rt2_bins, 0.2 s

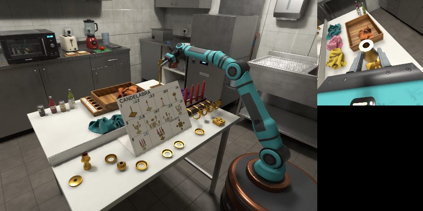R 1042 -112 226, 43 75 -51, 87 -50 -1, 42. Base. Camera 158 1172 663, 50 -72 -47, -81 -58 2

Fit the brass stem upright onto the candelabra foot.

0 129 127 125 128 128 128 182 128 128 128
